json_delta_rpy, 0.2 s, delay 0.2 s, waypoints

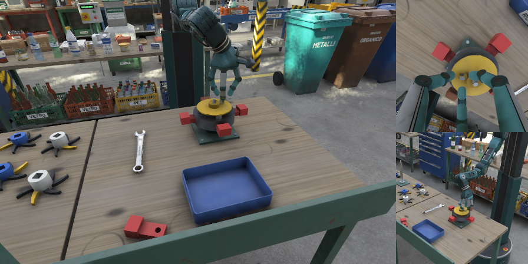R 510 217 148, 0 0 -100, 43 -90 0, 32, tips 0 -25 153, 21 12 152, -21 12 153. Base. Camera 1232 189 478, -82 -8 -57, -7 100 -3

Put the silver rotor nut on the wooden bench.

{"arm": {"position": {"x": 4.3, "y": 5.6, "z": -18.3}, "rotation": {"roll": 0.0, "pitch": -0.1, "yaw": -0.1}, "thumb": {"thumb_x": 0.0, "thumb_y": -0.1, "thumb_z": 0.0}, "index": {"index_x": 0.0, "index_y": 0.0, "index_z": 0.2}, "middle": {"middle_x": -0.1, "middle_y": 0.0, "middle_z": 0.0}}}
